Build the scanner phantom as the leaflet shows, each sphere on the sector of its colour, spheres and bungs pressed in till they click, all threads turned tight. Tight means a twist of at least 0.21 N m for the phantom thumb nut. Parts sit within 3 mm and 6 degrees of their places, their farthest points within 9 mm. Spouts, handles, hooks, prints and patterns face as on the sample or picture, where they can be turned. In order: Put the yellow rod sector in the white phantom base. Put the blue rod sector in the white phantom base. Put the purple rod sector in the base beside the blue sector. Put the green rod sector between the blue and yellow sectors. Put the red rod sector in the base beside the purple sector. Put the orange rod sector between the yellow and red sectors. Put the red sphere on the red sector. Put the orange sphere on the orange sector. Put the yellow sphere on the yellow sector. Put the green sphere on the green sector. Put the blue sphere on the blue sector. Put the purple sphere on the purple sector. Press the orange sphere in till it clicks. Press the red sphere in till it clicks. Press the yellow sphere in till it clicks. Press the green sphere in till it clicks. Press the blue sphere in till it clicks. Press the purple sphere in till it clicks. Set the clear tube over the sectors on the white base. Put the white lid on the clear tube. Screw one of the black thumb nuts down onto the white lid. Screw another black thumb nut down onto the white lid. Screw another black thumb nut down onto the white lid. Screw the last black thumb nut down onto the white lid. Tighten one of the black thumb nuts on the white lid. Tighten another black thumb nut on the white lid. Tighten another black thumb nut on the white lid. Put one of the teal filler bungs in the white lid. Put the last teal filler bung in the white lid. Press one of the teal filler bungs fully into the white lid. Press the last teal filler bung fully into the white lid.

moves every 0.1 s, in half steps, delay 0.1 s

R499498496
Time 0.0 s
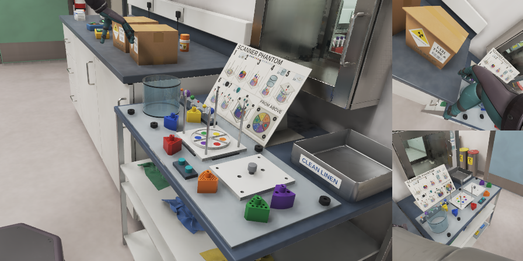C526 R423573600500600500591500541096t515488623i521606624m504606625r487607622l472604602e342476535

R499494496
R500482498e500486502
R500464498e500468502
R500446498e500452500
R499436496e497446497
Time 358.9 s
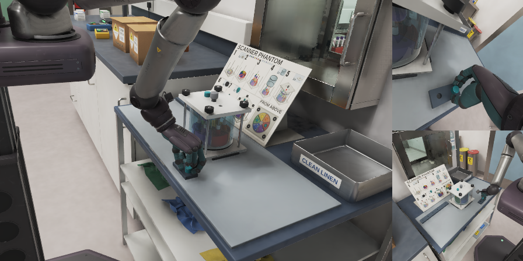C526 R504627447505600499596495471021t515528624i524563626m506564626r490540566l479539560e503507408

Rt500505500i500499500m500494500
Rt501506499m500499499
Ri499495499m500497499
Rt501511496i499491497m500494497r500500498l500500498
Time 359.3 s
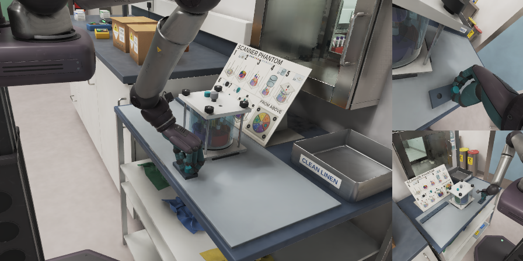C526 R504626447505600499596495471016t515530625i524561626m506561626r490540566l479539560e503506408

Rt502517494i498489496m500491496r500500497
R498490498t502518494m500491496l501500497
R498468498r500500497e494472491
R498438498r500500497l501501498e489438486
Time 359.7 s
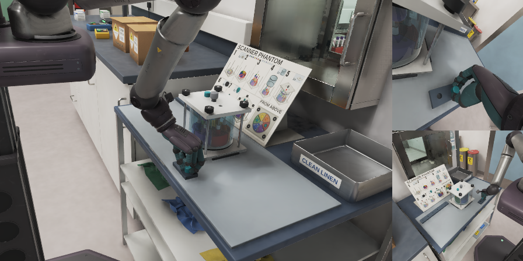C526 R504626447505600499596495471013t515531624i524559625m507559625r490540563l479539557e503505408

R498408498500498500500r500500497l501500498e479408486
R500388500500496500500r500500497l500500498e467380491
R500376502500494500500e454362494
R505376511500494500500r500501497l500500498
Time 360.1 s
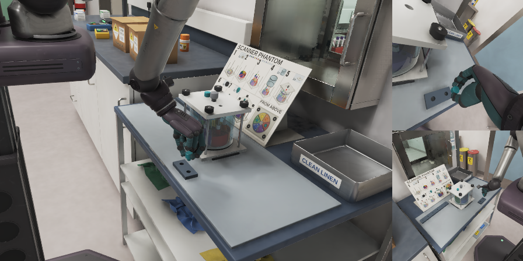C526 R504609446505600499596495473013t515531624i524559625m507559625r490540559l479540554e497486406

R512378526502492500500
R525390548502492500500
R538406571500492500500r499501499l500501499e453398554
R549426590500492500500e471430562
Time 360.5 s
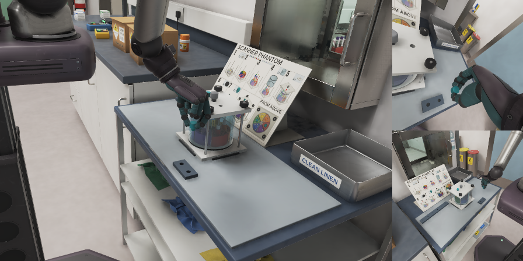C526 R507588452506600500597495477013t515531624i524559625m507559625r491541557l479540552e487462412

R555444600e490458564
R558456606502494500500r500501499l500501499e500476564
R559460608502494500500e507488560
R556472602502492500500e516504554
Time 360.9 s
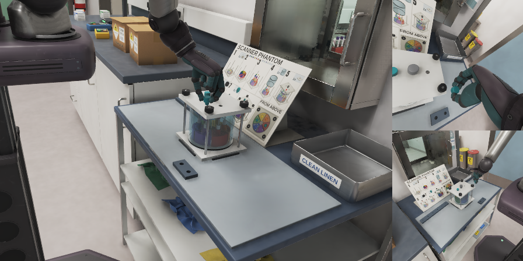C526 R517578470505600500598495481013t515531624i524559625m507559625r490542556l478541551e486456423

R551494589500492500500e529524549
R537518565500494500500
R521534538
R507532515502498500500
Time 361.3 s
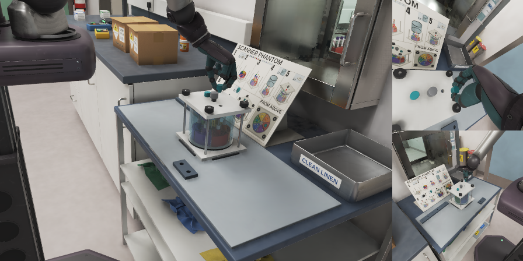C526 R526578486505600500599495485013t515531624i524559625m507559625r490542556l478542551e491461431

R500520502
hold
hold
hold
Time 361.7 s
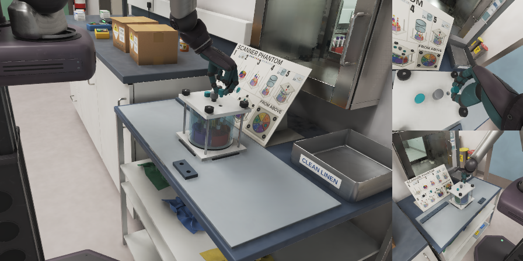C526 R526582487505600501599495485013t515531624i524559625m507559625r490542556l478542551e493463431

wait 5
R500508498500500502500t503525491i498488496m499489495
R500518498501500504500t503528489i498486495m499487494
R500524498i497486495r500501500
R500524498
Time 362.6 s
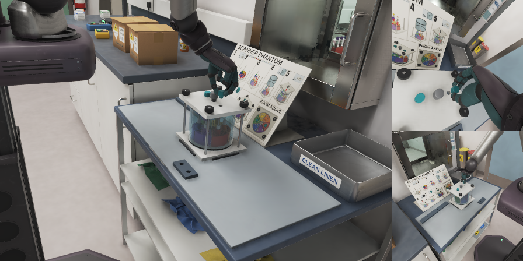C526 R527584487504600502599497485012t514532624i525559625m507559625r490543556l478542551e494465431

R499522496
R497520497t504527489
R498520498
R498520498
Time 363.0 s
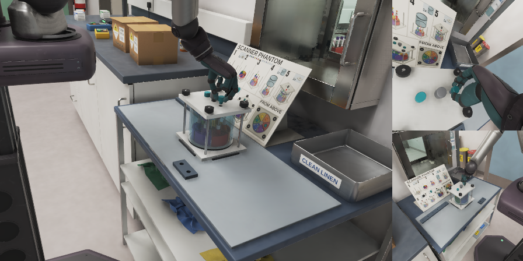C526 R527588486503600502599497485012t515532624i524559626m507559625r490543556l478542551e496468432

hold
R498508498
hold
R498506498500500502500
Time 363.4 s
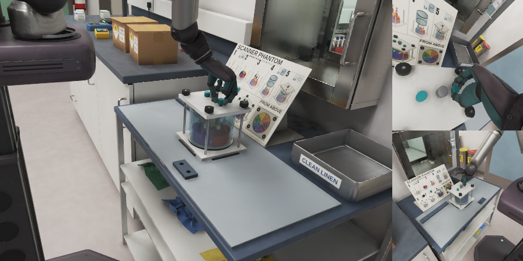C526 R527589486504600502599497485012t515532624i524559626m507559625r490543556l478542551e497469432

hold
hold
R498510498e507514496
R498516498
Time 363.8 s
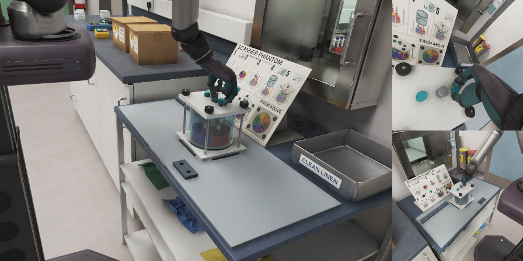C526 R527589486503600502599497485012t515532624i524559626m507559625r490543556l478542551e497470432

R498522498
R498524498
R498526498
R498526498
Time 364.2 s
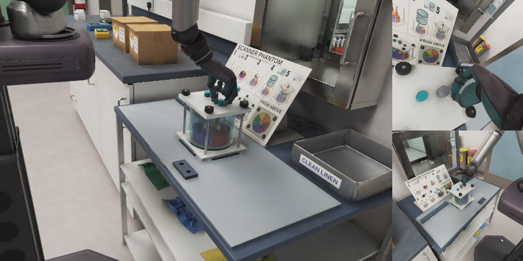C526 R527591486503600502599497486012t515532624i524559626m507559625r490543556l478542551e498472432

hold
R498522498
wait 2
R498516498
R498510498
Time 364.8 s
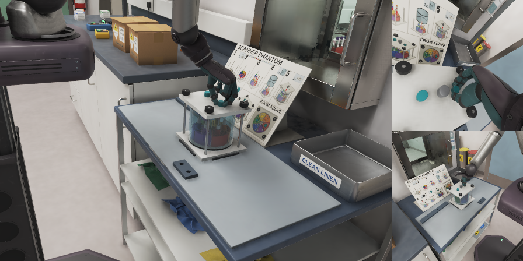C526 R527591486503600502599497486012t514532624i524559626m507559625r490543556l478542551e498472432

R498504498
R498498498t503521493i498489496m499490496
Rt501507498i499496499m500496499
R498498498t500499500i500501500m500501500
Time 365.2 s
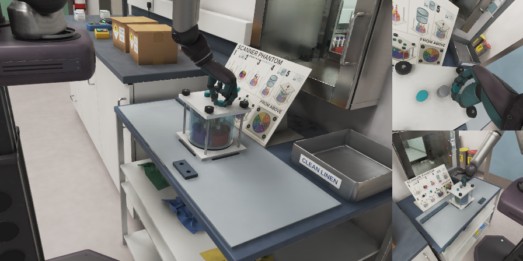C526 R527591486503600502599498486013t514532624i524559626m507559625r490543556l478542551e497471432

Rt500497500i500503500m500503500
Rt500496500i500505500m500505500
Rt500493500i500510500m500509500r500498503l500498504
Rt501496500i499508499l500499503
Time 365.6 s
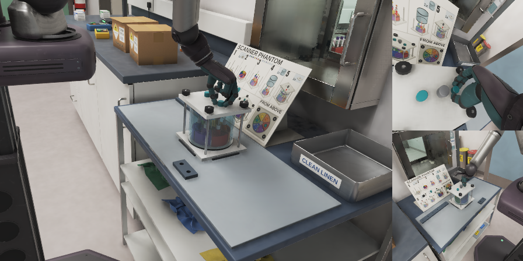C526 R527591486503600502599498485021t514528624i524564626m507564625r490543556l478541551e497471432

Ri499504499m500504499r500498507l501498506
Rm499500500r500500504l501499504
Ri500499500m500499500r500500503l501499504
Rr500500502
